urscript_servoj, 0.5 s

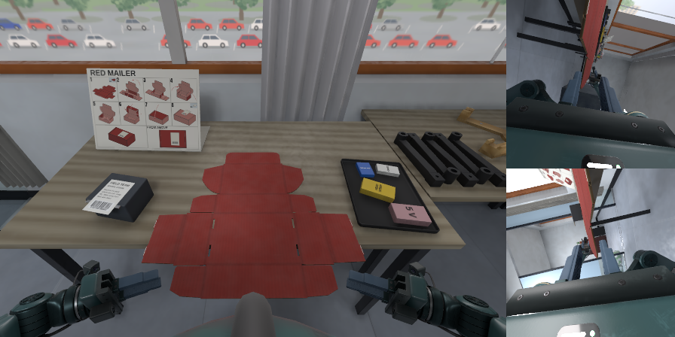R joints -18 62 -26 99 164 -48 -43, 326 -225 14, 39 91 -14, -2 -14 -99, 30. L joints -17 63 -27 99 164 -49 -42, 324 221 19, 36 -92 -12, 1 -12 99, 30. Torso joints 319. Base. Head 0 41. Camera 114 0 534, 75 0 -66, 0 -100 0
servoj([-0.3062, 1.0879, -0.4600, 1.7238, 2.8548, -0.8301, -0.7531]) # right
rq_move(185) # right
servoj([-0.2914, 1.0926, -0.4706, 1.7311, 2.8538, -0.8472, -0.7397]) # left
rq_move(185) # left
set_torso([0.319])
set_base([0.000, 0.000, 0.0000])
set_head([0.0008, 0.7206])

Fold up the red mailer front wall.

servoj([-0.4569, 0.8970, -0.3301, 1.6631, 2.8553, -0.9072, -0.8395]) # right
servoj([-0.4486, 0.9033, -0.3408, 1.6741, 2.8618, -0.9192, -0.8337]) # left
set_base([0.000, 0.000, 0.0001])
set_head([-0.0016, 0.7207])
